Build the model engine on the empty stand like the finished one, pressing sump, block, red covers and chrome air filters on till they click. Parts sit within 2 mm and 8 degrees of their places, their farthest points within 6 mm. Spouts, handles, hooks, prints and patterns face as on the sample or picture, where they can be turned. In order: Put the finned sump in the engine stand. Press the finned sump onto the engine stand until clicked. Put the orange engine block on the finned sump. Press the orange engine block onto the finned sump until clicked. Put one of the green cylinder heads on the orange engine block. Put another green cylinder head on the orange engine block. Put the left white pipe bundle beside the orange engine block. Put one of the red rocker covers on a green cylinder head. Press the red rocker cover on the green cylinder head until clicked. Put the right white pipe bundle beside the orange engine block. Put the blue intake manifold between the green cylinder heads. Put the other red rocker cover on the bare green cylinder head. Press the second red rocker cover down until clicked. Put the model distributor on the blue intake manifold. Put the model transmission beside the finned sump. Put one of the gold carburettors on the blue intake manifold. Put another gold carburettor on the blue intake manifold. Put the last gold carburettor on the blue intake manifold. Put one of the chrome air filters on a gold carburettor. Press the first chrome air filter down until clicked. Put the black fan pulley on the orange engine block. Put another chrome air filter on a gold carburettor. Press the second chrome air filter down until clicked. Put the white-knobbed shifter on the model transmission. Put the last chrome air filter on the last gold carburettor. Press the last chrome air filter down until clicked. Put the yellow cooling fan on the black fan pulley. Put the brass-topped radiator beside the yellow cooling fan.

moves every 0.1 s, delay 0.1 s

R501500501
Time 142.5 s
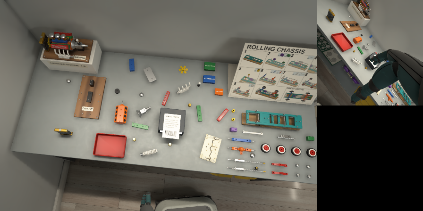C572 R497709227500600500491500600081t513490603i518589604m503590605e572664165

B501502500
B503507498
B507515496
B511524494
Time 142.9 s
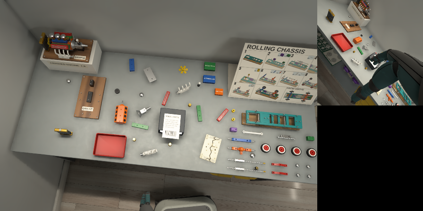C572 R496709228500600500491500600081t513490603i518589604m503590605e571664166

B515532493
B518539491
B521545490
B523550488
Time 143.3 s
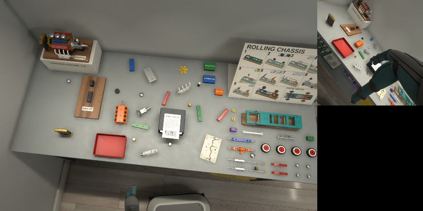C572 R483709234500600500493500600081t513490603i518589604m503590605e558664170

B526555487
B528560485
B530564485
B531567484
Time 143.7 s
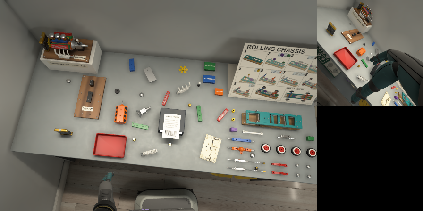C572 R465709244500600500497500600081t513490603i518589604m503590605e536664178

B532568484
B532569483
B532568484
B531567484
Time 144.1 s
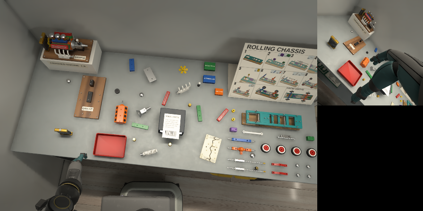C572 R437709261500600500502500600081t513490603i518589604m503590605e508664190

B530565485
B529562485
B527558486
B525553487
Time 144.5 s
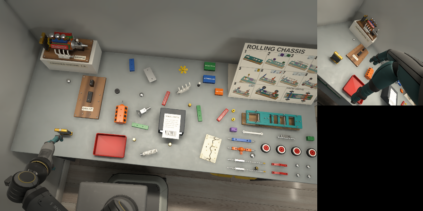C572 R414709276500600500506500600081t513490603i518589604m503590605e482664202

B522548489
B519541490
B516534492
B513527493
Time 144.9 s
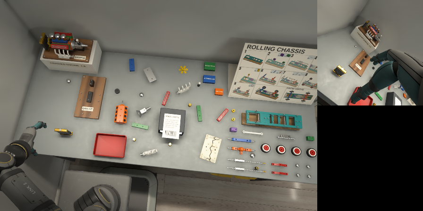C572 R399709286500600500509500600081t513490603i518589604m503590605e462664212

B509520495
B505512497
hold
hold
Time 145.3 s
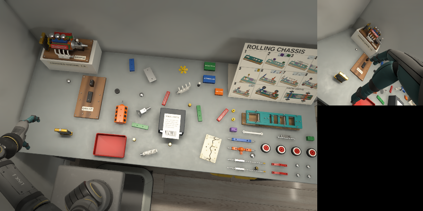C572 R392709292500600500511500599081t513490603i518589604m503590605e454664216

hold
hold
hold
hold
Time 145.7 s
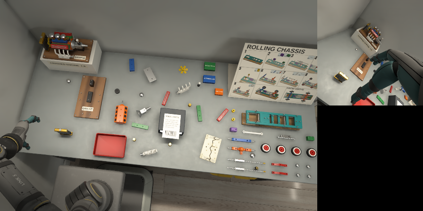C572 R392709292500600500511500599081t513490603i518589604m503590605e454664216

R505502505500501500500t500501501i500499501m500498500
R511504510500503500500t500507501i500493501m500493500
R522511520500506500500t500511501i500488501m500488500
R532517529500509500500t500508501m500489500
R541524537500511500500t500506500i500495499m500495500
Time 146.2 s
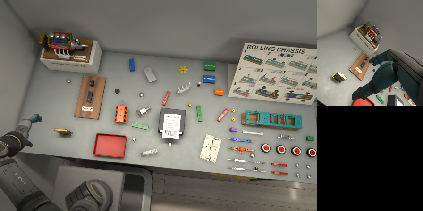C572 R395711294500600500513500599074t513496604i518582607m503583605e453664216

R546528542500513500500t500503500i500500499m500497500
R548529544500513500500t500506500i500499500m500498500
R549530545500514500500t501520499i500489500m500492499
R549530545500514500500t500501500i500499500m500499500
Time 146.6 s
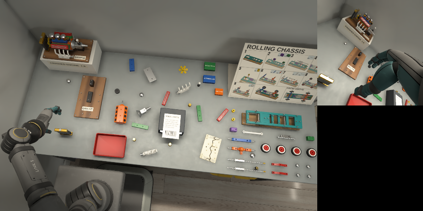C572 R406718305500600500524500597063t513501604i518577606m503577605e450663218

R550531545501514500500t500496500i500502500m500501500
R550530544501514500500
R550530544501514500500m500502500
R549530545501514500500
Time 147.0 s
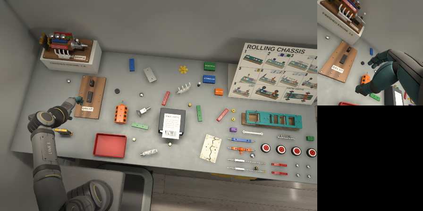C572 R424729321500600500541500591058t513504605i518575606m503575605e445660226

R549531545501514500500
R549531545500514500500
R549531545500514500500
R549530545501513500500
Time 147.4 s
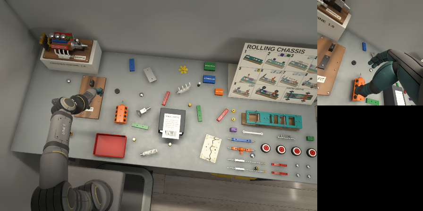C572 R439739335500600500554501584061t513503605i518576606m503576605e440660241

R549530545501513499500
R550530545501513499500
R550531545501514499500
R549531545501514500500
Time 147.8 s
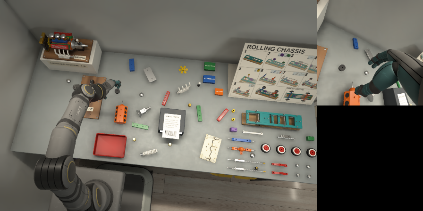C572 R455748349500600499566501575061t513503605i518576606m503576605e437664259

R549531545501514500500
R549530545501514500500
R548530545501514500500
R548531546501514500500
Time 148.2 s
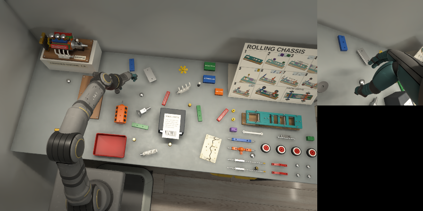C572 R468757362500600499576501565061t513503605i518576606m503576605e439675277

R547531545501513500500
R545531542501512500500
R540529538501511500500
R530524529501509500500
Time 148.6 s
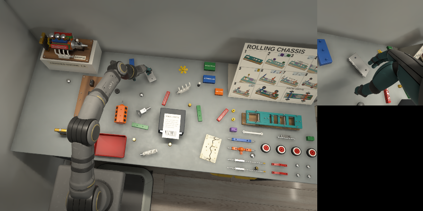C572 R486768378500600499586501551061t513503605i518576606m503576605e446692292

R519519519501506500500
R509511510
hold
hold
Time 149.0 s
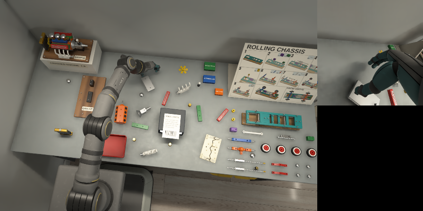C572 R494775385500600499590500544061t513503605i518576606m503576605e452709298

hold
hold
R499498494
R498497486
R496496474500499500500
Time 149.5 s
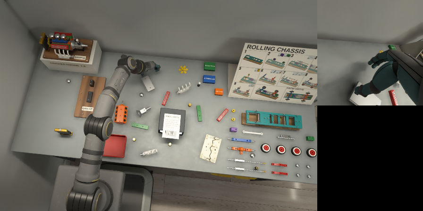C572 R494776386500600500590500544061t513503605i518576606m503576605e452709298

R494497466500498500500
R494500467
R496502474
R498503484
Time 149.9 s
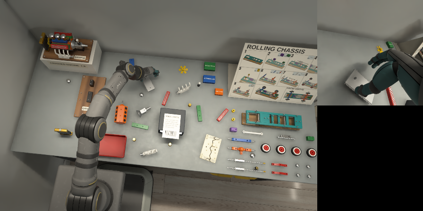C572 R492775377500600501589500546061t513503605i518576606m503576605e448696294

hold
hold
hold
hold
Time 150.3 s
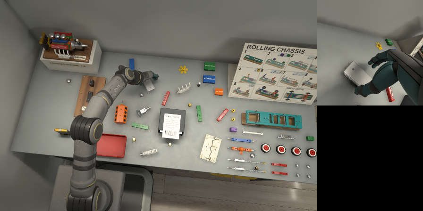C572 R492775373500600500589500546061t513503605i518576606m503576605e447693292

R501509501t500504500i500497500m500495500
R501517501
R501520501t500504500i500497500m500495500
R500517501t500504500i500497500m500495500
R500510500t500504500i500497500m500495500
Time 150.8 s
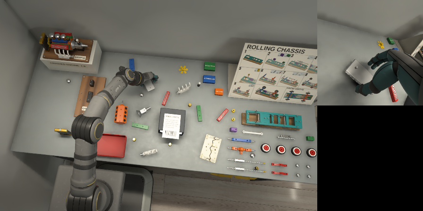C572 R492779373500600500589500546055t513506605i518574606m503572605e447695293

Rt500504500i500497500m500495500
Rt500504500i500496500m500495500
Rt500504500m500495500
Rt500504500i500496500m500495500
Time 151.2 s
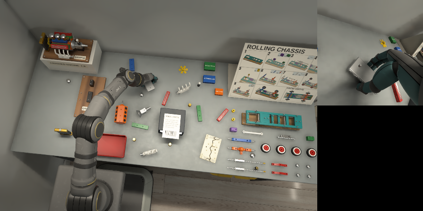C572 R492782373500600500589500546045t513510605i518570606m504566605e446697294

R500500500t500504500i500495500m500495500
Rt500499500i500495500m499500500
Ri500494500m500501500
Ri500494500
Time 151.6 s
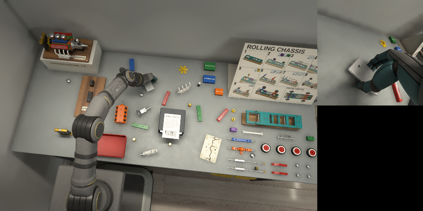C572 R492782373500600500589500546039t513513605i518565606m503562606e446697294

Rt500501500i500498500m500499500
Rt500508499i500496499m500497499
Rt501515498i500493498m500495499
Rt501519496i500489497m500494498
Rt501517497
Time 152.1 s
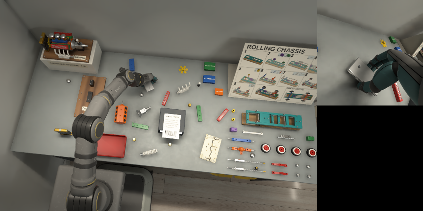C572 R492782373500600500589500546037t513512605i518561606m503562605e446697294

Rt501517497i499488498m500494499
Ri499488497
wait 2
R498496499500501500500
R493492498500502500500
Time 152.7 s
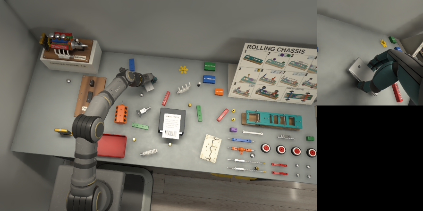C572 R492782373500600500589500546035t513513604i517561605m503561605e446697294

R480487495500505500500
R466485491500508499500
R450485487500511499500
R439488483500513499500
